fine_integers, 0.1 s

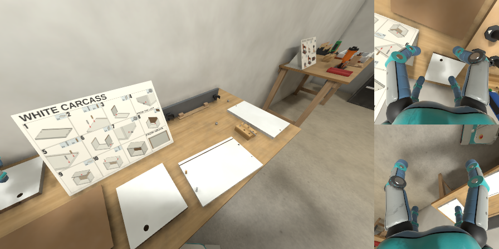R 337 -563 263, 1 0 -100, 71 70 0, 126, tips 0 -73 123, 73 0 123, 0 73 123, -73 0 123. L 266 494 189, 1 1 -100, -98 -22 -1, 82, tips 0 48 123, 47 0 123, 0 -47 123, -47 0 123. Base. Head 2 42. Camera 159 3 481, 74 3 -67, 3 -100 0
33699,-56261,26305,12160,28907,26,12610,0,-7267,12310,7273,0,12295,0,7267,12320,-7283,0,12309,26630,49356,18921,-24414,19610,-8,8195,0,4800,12328,4733,0,12306,0,-4735,12306,-4696,0,12308,0,0,0,342,7332

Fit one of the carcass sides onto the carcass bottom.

33738,-56297,26273,12162,28911,21,12610,0,-7325,12340,7355,0,12325,0,7307,12363,-7252,0,12267,26673,51133,18606,-25144,18763,114,8252,0,4789,12295,4800,0,12304,0,-4799,12304,-4751,0,12307,-2,-1,3,339,7328
